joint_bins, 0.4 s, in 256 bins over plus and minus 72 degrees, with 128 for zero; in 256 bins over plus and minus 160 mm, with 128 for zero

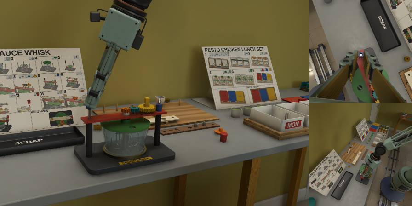R joints 68 15 120 25 30 -58, 353 -590 1051, 31 -18 -93, -50 -86 0, 17. Torso joints 22. Base. Camera 651 259 1303, -48 -83 -28, -87 48 6

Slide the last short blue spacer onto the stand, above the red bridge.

128 131 131 132 123 123 0 128 128 128 128
